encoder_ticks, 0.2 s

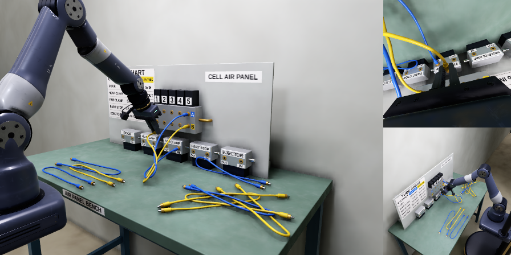R joints -9 39 85 -10 26 16, 635 73 151, 51 0 -86, -1 100 0, 12. Torso joints 548. Base. Camera -146 -756 390, 76 62 -20, 63 -77 -1
1947,2487,3018,1938,2346,2225,12,548,0,0,2048

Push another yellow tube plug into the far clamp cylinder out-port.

1929,2559,2991,1899,2305,2279,0,548,0,0,2048
